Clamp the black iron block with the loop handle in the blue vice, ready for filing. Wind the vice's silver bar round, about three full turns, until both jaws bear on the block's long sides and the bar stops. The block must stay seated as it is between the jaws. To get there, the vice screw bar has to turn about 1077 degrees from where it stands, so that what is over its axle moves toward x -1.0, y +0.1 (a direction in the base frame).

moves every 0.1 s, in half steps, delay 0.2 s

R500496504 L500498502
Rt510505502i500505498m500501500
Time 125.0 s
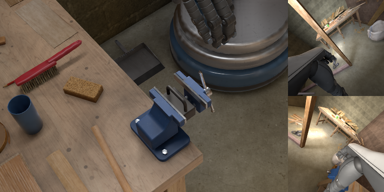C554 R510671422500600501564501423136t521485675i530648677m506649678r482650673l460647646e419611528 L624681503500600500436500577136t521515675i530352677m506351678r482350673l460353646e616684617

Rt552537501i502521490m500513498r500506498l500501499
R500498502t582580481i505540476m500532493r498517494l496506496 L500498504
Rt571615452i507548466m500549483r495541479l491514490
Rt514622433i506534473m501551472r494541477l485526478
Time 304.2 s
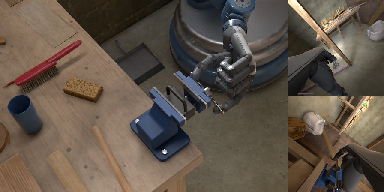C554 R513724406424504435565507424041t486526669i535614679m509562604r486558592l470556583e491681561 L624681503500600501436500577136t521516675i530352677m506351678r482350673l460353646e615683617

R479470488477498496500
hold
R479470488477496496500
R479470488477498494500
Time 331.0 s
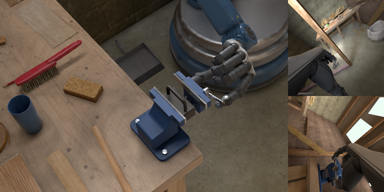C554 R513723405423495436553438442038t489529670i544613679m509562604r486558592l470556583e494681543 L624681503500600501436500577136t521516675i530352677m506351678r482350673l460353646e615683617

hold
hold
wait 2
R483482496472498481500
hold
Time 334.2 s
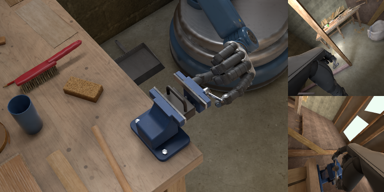C554 R513723405423494437550432446038t489528670i544612679m509562604r486558592l470556583e496681540 L624681503500600501436500577136t521516675i530352677m506351678r482350673l460353646e615683617

hold
hold
R486484498472498481500
hold
R486482498472498481500
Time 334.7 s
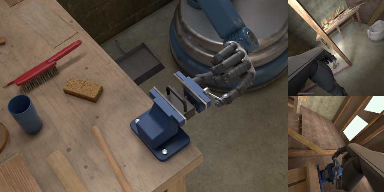C554 R513723405423494437549431447038t489528670i544613679m509562604r486558592l470556583e497681540 L624681503500600501436500577136t521516675i530352677m506351678r482350673l460353646e615683617

hold
R486484498472500481500
hold
R484484498472498481500
R484484498472498481500
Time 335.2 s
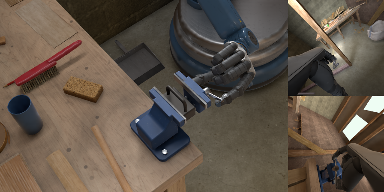C554 R513723405423494437548430447038t489528670i544612679m509562604r486558592l470556583e497681540 L624681503500600501436500577136t521516675i530352677m506351678r482350673l460353646e615683617

hold
R486484498472498481500
hold
R486484498472498481500
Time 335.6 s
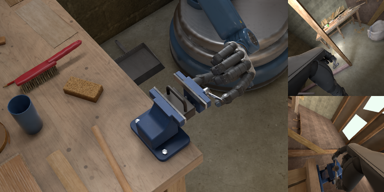C554 R513723405423494437548430448038t489528670i544612679m509562604r486558592l470556583e498681539 L624681503500600501436500577136t521516675i530352677m506351678r482350673l460353646e615683617

hold
R484484498472500481500
hold
R484484498470498481500
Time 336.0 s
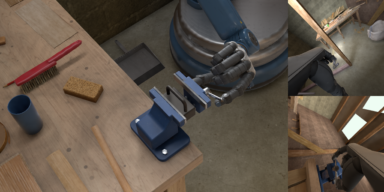C554 R513723405423494437548429448038t489528670i544612679m509562604r486558592l470556583e498681539 L624681503500600501436500577136t521516675i530352677m506351678r482350673l460353646e615683617

hold
hold
hold
R484484498472498481500
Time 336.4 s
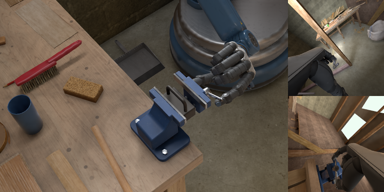C554 R513723405423494437547428449038t488528670i544612679m509562604r486558592l470556583e498681538 L624681503500600501436500577136t521516675i530352677m506351678r482350673l460353646e615683617

hold
R484484500472498481500
hold
R484484498470498481500
hold
R484484498472498481500
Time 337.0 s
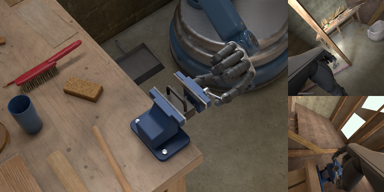C554 R513723405423494437547427450038t489528670i544612679m509562604r486558592l470556583e499681538 L624681503500600501436500577136t521516675i530352677m506351678r482350673l460353646e615683617

hold
R484484500472498481500
R484484498470498481500
hold
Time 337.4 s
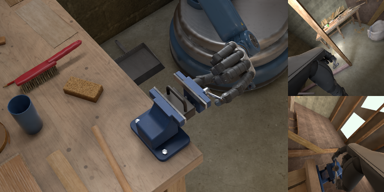C554 R513723405423494437546426451038t489528670i544612679m509562604r486558592l470556583e499681538 L624681503500600501436500577136t521516675i530352677m506351678r482350673l460353646e615683617

R484484500472498481500
R484484500472498479500
hold
hold
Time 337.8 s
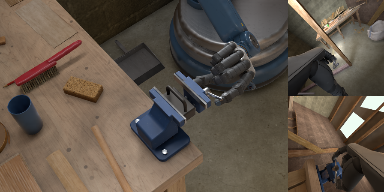C554 R513723405423494437546426451038t489528670i544613679m509562604r486558592l470556583e499681538 L624681503500600501436500577136t521516675i530352677m506351678r482350673l460353646e615683617

R484484498470500481500
hold
hold
R484484500472498481500
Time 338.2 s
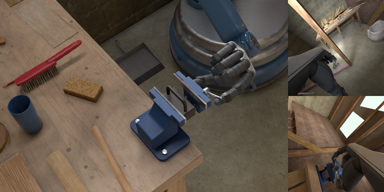C554 R513723405422493437545425452038t488528670i544613679m509562604r486558592l470556583e500681537 L624681503500600501436500577136t521516675i530352677m506351678r482350673l460353646e615683617

hold
R484484500472498481500
hold
R484484500472498481500
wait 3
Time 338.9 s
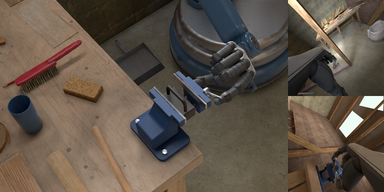C554 R513723405422494437544424453038t489528670i544613679m509562604r486558592l470556583e500681537 L624681503500600501436500577136t521516675i530352677m506351678r482350673l460353646e615683617

hold
hold
R484484500472498481500
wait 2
R486484500472500483500
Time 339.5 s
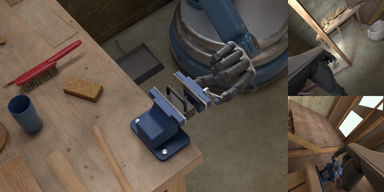C554 R513723405422494437544423454038t489528670i544613679m509562604r486558592l470556583e501681537 L624681503500600501436500577136t521516675i530352677m506351678r482350673l460353646e615683617

hold
hold
hold
hold
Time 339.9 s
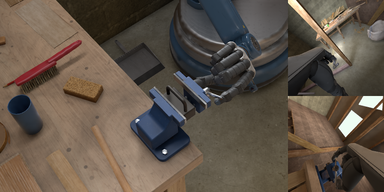C554 R513723405422493438544423454038t489528670i544613679m509562604r486558592l470556583e501681536 L624681503500600501436500577136t521516675i530352677m506351678r482350673l460353646e615683617

hold
R486484500472498481500
hold
hold
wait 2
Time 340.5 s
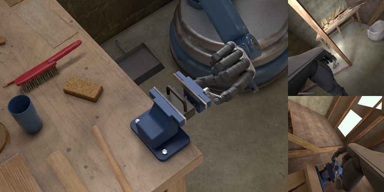C554 R513723405422493437543422455038t489528670i544612679m509562604r486558592l470556583e502681536 L624681503500600501436500577136t521516675i530352677m506351678r482350673l460353646e615683617

hold
hold
R486484500
R486484500472498483500
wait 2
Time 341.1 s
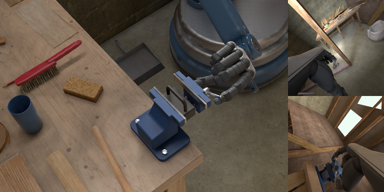C554 R513723405422493437543421455038t489527670i544612679m509562604r486558592l470556583e502681536 L624681503500600501436500577136t521516675i530352677m506351678r482350673l460353646e615683617

hold
R486484500472498481500
hold
hold
hold
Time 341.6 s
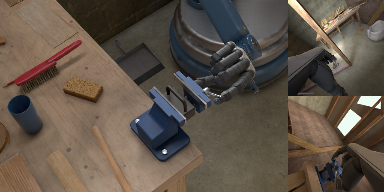C554 R513723405422493437542420456038t489528670i544612679m509562604r486558592l470556583e502681535 L624681503500600501436500577136t521516675i530352677m506351678r482350673l460353646e615683617

hold
R486484500472500483500
hold
R486484500472498483500
hold
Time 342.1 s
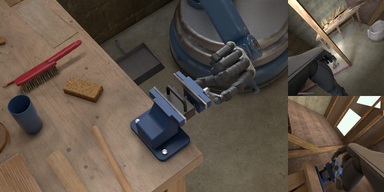C554 R513723405422493438542420457038t489528670i544612679m509562604r486558592l470556583e503681535 L624681503500600501436500577136t521516675i530352677m506351678r482350673l460353646e615683617

R486484500472498481500
hold
hold
hold
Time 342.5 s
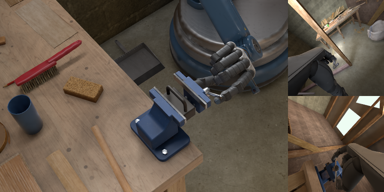C554 R513723405422493438541419458038t489527670i544612679m509562604r486558592l470556583e503681534 L624681503500600501436500577136t521516675i530352677m506351678r482350673l460353646e615683617

hold
R486484500472498481500
hold
hold
R486484500472500483500
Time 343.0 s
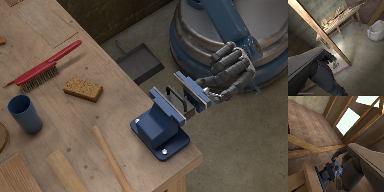C554 R513723405422493438540419458038t489527670i544612679m509562604r486558592l470556583e503681534 L624681503500600501436500577136t521516675i530352677m506351678r482350673l460353646e615683617

hold
hold
R484484502472498481500
hold
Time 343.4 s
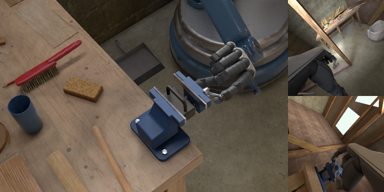C554 R513723405422493438540418459038t489527670i544612679m509562604r486558592l470556583e504681534 L624681503500600501436500577136t521516675i530352677m506351678r482350673l460353646e615683617

hold
R486484500
R486484499472500481500
hold
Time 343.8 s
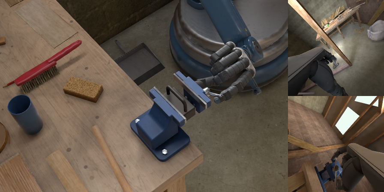C554 R513723405422493438540418459038t489527670i544612679m509562604r486558592l470556583e504681534 L624681503500600501436500577136t521516675i530352677m506351678r482350673l460353646e615683617

hold
R484484502472498483500
hold
R484484500472500481500
hold
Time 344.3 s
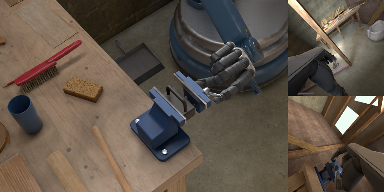C554 R513723405422493438539417460038t489527670i544612679m509562604r486558592l470556583e504681533 L624681503500600501436500577136t521516675i530352677m506351678r482350673l460353646e615683617

hold
R486484501472498483500
hold
R484484500472500481500
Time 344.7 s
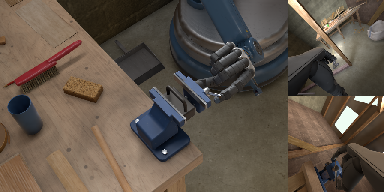C554 R513723405422493438538416461038t489527670i544612679m509562604r486558592l470556583e505681533 L624681503500600501436500577136t521516675i530352677m506351678r482350673l460353646e615683617

hold
R484484502472498483500
R484484502472498481500
hold
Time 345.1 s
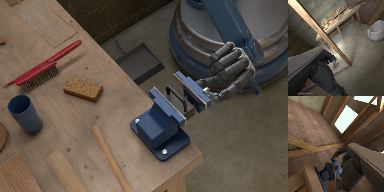C554 R513723405422493438538416462038t489527670i544612679m509562604r486558592l470556583e505681532 L624681503500600501436500577136t521516675i530352677m506351678r482350673l460353646e615683617

hold
R484484500470500483500
hold
hold
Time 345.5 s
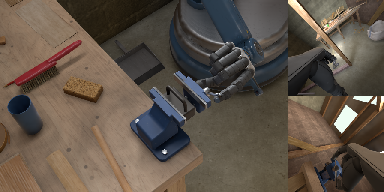C554 R513723405422493438537415462038t489527670i544612679m509562604r486558592l470556583e505681533 L624681503500600501436500577136t521516675i530352677m506351678r482350673l460353646e615683617

R484484502472498481500
hold
hold
hold
